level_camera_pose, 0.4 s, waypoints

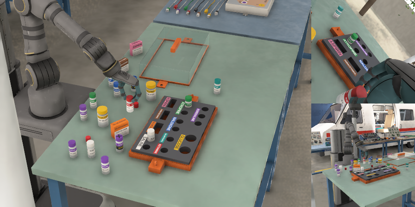R -96 1014 1470, 0 100 0, 98 0 -19, 17, tips 14 24 104, 18 53 105, 3 53 106. Camera 1120, 0 58 82, 100 1 0
R476753617500600500598500481017t500500500i500500500m500500500

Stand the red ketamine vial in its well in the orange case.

R488743598500600500595500467002t501513496i499493497m500494498
